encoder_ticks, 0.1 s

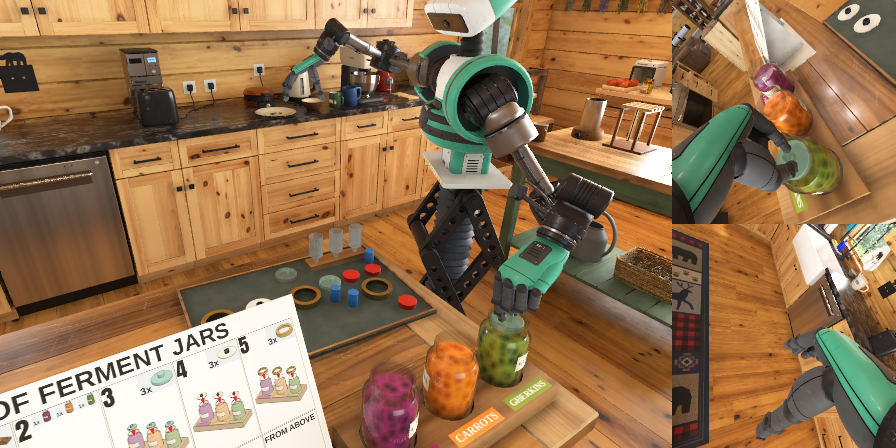R joints 93 64 -72 121 -110 89 -121, 433 -215 1273, -1 0 -100, 100 -7 0, 96, tips 15 -12 123, 21 106 124, 4 106 125, -13 107 122, -28 104 102. L joints -36 18 87 114 61 -89 -25, 62 640 1086, 0 0 -100, -86 -51 1, 5, tips 15 -32 124, 16 -59 125, 6 -45 63, -10 -43 56, -22 -42 51. Torso joints 420. Base. Camera 371 1212 1547, -3 -89 -46, -100 3 1
3107,2777,1224,3428,796,3060,668,96,15,-12,123,21,106,124,4,106,125,-13,107,122,-28,104,102,1644,2253,3039,3343,2738,1040,1762,5,15,-32,124,16,-59,125,6,-45,63,-10,-43,56,-22,-42,51,420,0,0,2048

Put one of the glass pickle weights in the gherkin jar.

3107,2777,1224,3428,797,3060,668,96,15,-12,123,21,106,124,4,106,125,-13,107,122,-28,104,102,1647,2242,3031,3340,2731,1052,1752,0,17,-47,119,18,-45,121,6,-45,63,-10,-43,56,-21,-41,51,420,0,0,2048
